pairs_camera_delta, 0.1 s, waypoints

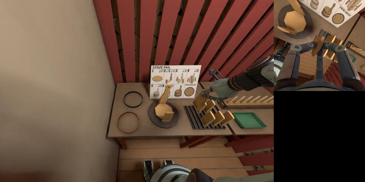R 388 20 506, -2 32 95, 100 -1 2, 9, tips 0 -17 146, 9 6 144, -8 6 144. Base. Camera 700, 0 -65 -76

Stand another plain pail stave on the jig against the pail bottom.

position x=-40 y=-10 z=+35 rotation rx=+0.2 ry=-0.4 rz=+0.1 grip=-9 thumb thumb_x=+0 thumb_y=+12 thumb_z=-6 index index_x=+2 index_y=-7 index_z=-1 middle middle_x=-1 middle_y=-9 middle_z=-2 | base forward=-1 left=+0 turn_left=+0.0
